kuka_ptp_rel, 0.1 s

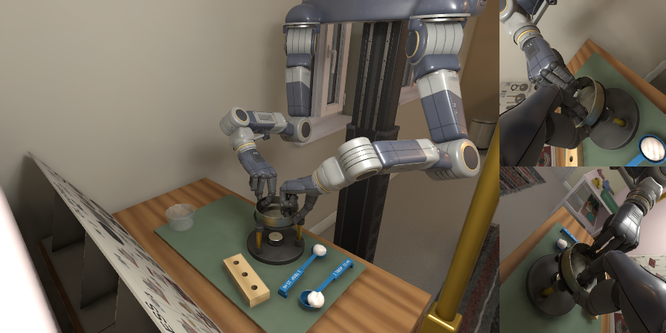R joints -30 23 28 84 32 -90 -85, 475 -11 949, 18 11 -98, 1 99 12, 3, tips 17 39 124, 23 57 126, 10 57 126, -10 43 55, -22 42 51. L joints 44 34 -61 81 70 -79 -81, 479 103 951, 17 -13 -98, 6 99 -12, 2, tips 14 -40 123, 22 -57 126, 6 -58 125, -10 -43 56, -22 -42 51. Torso joints 716. Base. Camera 971 484 1364, -62 -67 -41, -73 68 -2

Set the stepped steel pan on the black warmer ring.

R: PTP_REL {A1 -0.02, A2 0.03, A3 -0.01, A4 0.03, A5 -0.02, A6 -0.03, A7 0.05}
R: GRIP(17.3)
R: SET_thumb({thumb_x -0.5, thumb_y -3.3, thumb_z 0.0})
R: SET_index({index_x 0.0, index_y 3.7, index_z -0.2})
R: SET_middle({middle_x 0.1, middle_y 3.9, middle_z -0.2})
R: SET_ring({ring_x 0.2, ring_y -0.9, ring_z 3.4})
R: SET_little({little_x -0.1, little_y -1.5, little_z 1.6})
L: GRIP(18.2)
L: SET_thumb({thumb_x 0.0, thumb_y 3.6, thumb_z 0.5})
L: SET_index({index_x 0.7, index_y -3.6, index_z -0.5})
L: SET_middle({middle_x 0.0, middle_y -3.1, middle_z 0.0})
L: SET_ring({ring_x 0.1, ring_y 0.1, ring_z 2.1})
L: SET_little({little_x 0.1, little_y 1.5, little_z 2.9})
